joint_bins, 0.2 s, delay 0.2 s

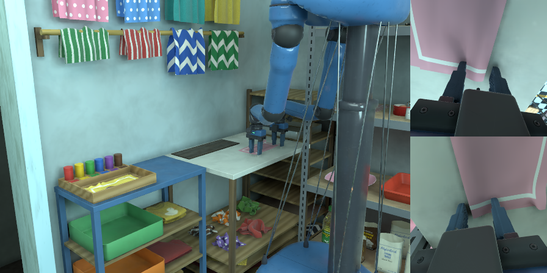R joints 16 3 91 0 -93 -106, 443 -322 743, 2 0 -100, 100 0 2, 41. L joints -42 21 67 0 -87 -48, 442 -104 743, 2 0 -100, -100 0 -2, 41. Torso joints 678. Base. Camera -722 1520 1323, 67 -71 -24, -73 -68 -1

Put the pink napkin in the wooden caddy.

128 129 127 128 127 128 85 129 129 126 128 128 128 85 128 128 128 128
